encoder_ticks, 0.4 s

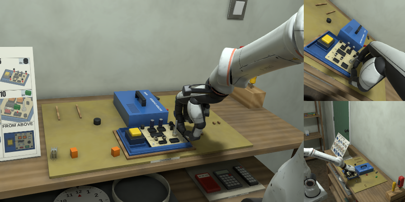R joints 27 -19 137 13 32 -40, 466 -141 863, -1 -1 -100, 98 -17 0, 0, tips 24 52 154, 26 79 157, 9 64 89, -14 60 80, -31 59 73. Torso joints 346. Base. Camera -108 389 1310, 75 -52 -41, -53 -84 9
2352,1835,3604,2190,2415,1587,0,24,52,154,26,79,157,9,64,89,-14,60,80,-31,59,73,346,0,0,2048

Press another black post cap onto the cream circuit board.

2340,1839,3608,2155,2401,1632,0,25,59,152,27,72,153,9,64,89,-15,61,80,-30,59,73,346,0,0,2048
